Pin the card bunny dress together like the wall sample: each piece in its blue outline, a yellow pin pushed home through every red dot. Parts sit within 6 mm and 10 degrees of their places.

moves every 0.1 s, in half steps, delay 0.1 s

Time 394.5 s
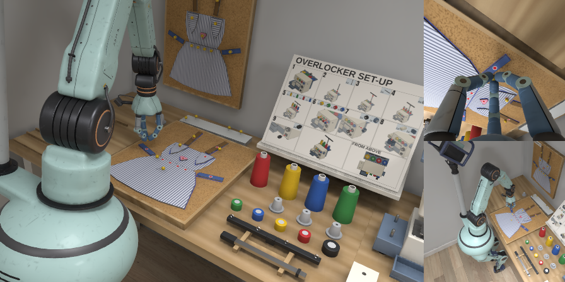C530 R457655522502600498552501585004t500489646i508504646m491505646e449519477

hold
hold
R499504502497500500500
R498510503
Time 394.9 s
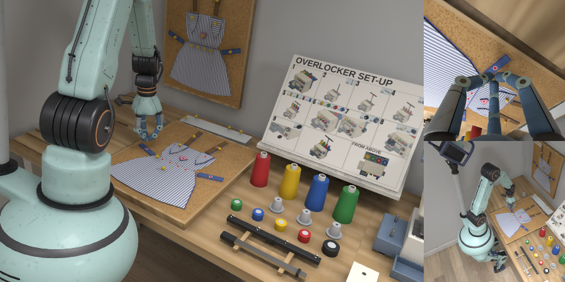C530 R457655522502600497552502585004t500489646i508504646m491505646e449519478

R499514504
R499512502
R500510500
hold
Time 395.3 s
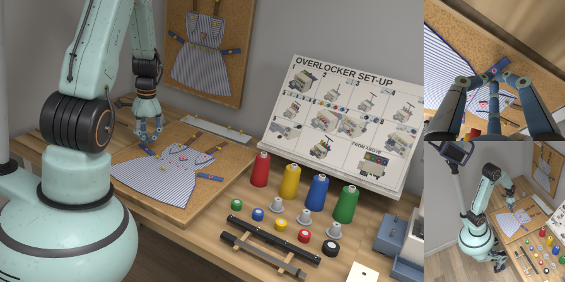C530 R456658522502600496552502585004t500489646i508504646m491505646e449521480

R500502500
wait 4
R500502500
hold
R500502500
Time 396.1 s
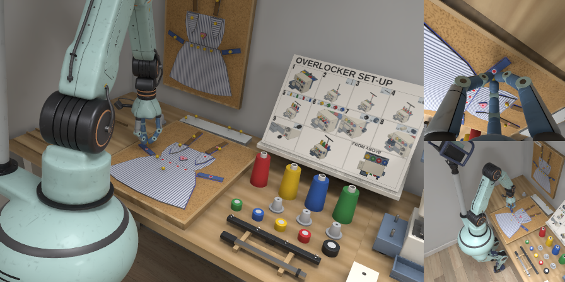C530 R456659522502600496552502585004t500489646i508504646m491505646e450521481

R500502500
R500502500
R500502500
R500500500
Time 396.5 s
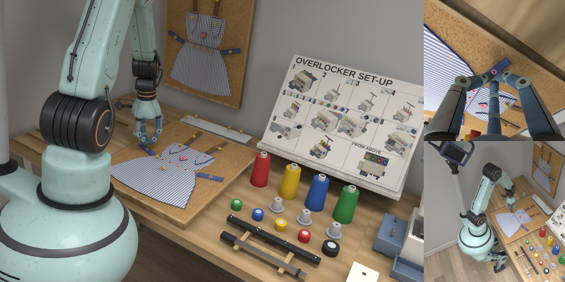C530 R456659522502600496552502585004t500489646i508504646m491505646e450521481

Ri495496497
Rt499505497i497497498m506496496
hold
Rt499506497i495496497m508495495
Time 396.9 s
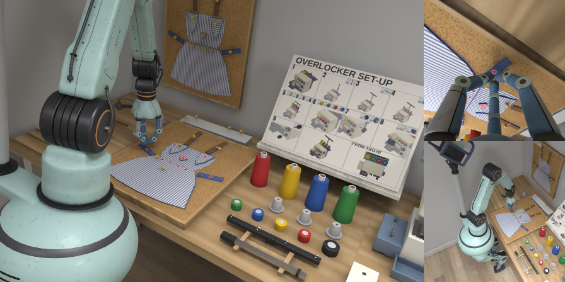C530 R456659522502600496552502585005t500489646i509504646m491505646e450521481

hold
Rt499508496i492495496m509493494
Rt499509496i491495495m510492494
Rt499510495i490494494m511492493
